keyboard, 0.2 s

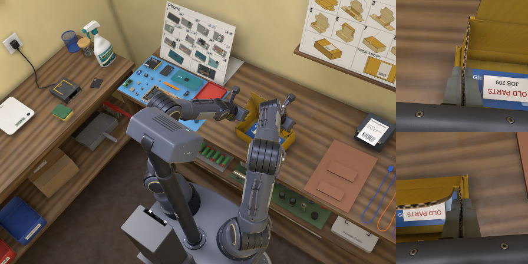R 146 1346 934, 27 92 29, 74 -1 -68, 2. L -8 1378 1055, 45 75 49, 74 0 -67, 2. Base. Camera 1511, -12 81 57, 99 15 0

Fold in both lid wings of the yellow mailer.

R> a10 f10 s10 i6 l6 x2 L> a6 f12 s7 i6 q1 l6 x2
